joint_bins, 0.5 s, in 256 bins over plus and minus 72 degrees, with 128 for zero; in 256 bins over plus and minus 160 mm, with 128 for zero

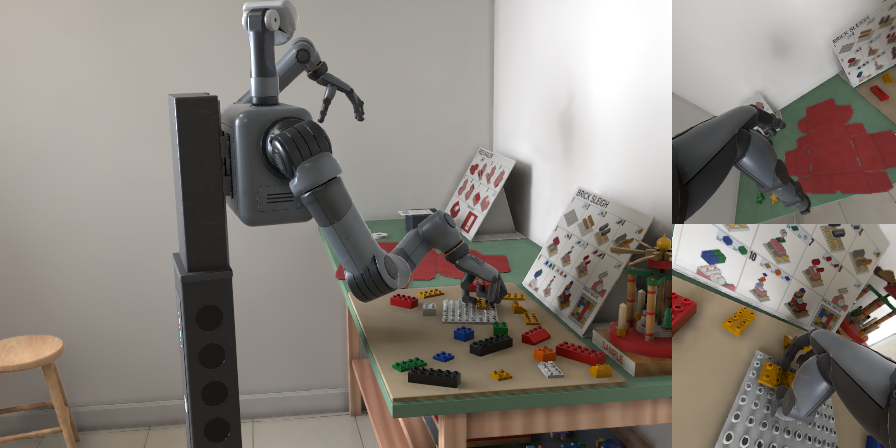R joints 22 16 -50 92 -11 -90 88, 550 -69 21, 2 3 -100, 83 -56 0, 15, tips 17 23 108, 26 65 109, 6 44 68, -13 41 61. L joints -28 73 70 126 93 -96 15, 363 486 447, 0 0 -100, -100 0 0, 96, tips 17 13 122, 29 -106 123, 6 -107 125, -18 -107 121. Torso joints 681. Base. Camera -284 -1768 629, 26 94 -21, 96 -27 -3

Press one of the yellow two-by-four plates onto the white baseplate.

128 128 128 129 128 127 128 49 128 125 128 128 133 129 128 128 128 128 128 128 128 128 128 128 128 128 128 255 128 128 128 128 128 128 128 128 128 128 128 128 128 128 128 128
